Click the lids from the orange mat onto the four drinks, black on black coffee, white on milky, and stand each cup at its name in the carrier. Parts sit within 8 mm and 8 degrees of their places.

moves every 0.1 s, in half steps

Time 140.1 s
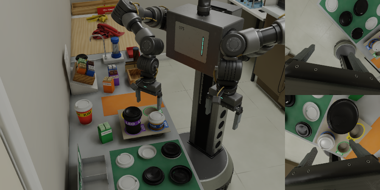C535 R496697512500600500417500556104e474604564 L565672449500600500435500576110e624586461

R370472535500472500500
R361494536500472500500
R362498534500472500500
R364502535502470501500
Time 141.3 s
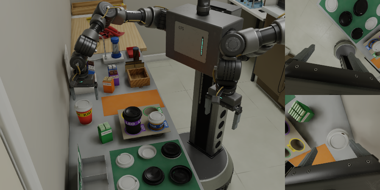C535 R419702533500600500400500502104e447614587 L564672449500600500435500576110e624586461

R460514510499490502500e495528492
R481508505
R493502502
hold
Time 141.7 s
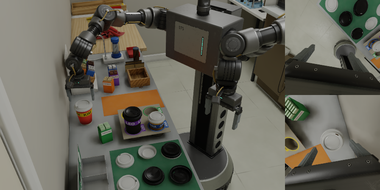C535 R415703534500600499400500499104e446617587 L565672449500600500435500576110e624586461

hold
hold
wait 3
R500516500
R500534500
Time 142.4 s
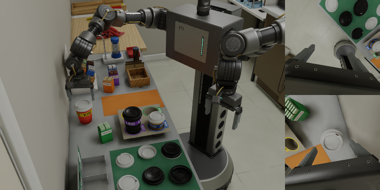C535 R415704534500600499400500499104e446618586 L565672449500600500435500576110e624586461

R500554500
R499562497
R500554500
R500534500500500500500e498532495
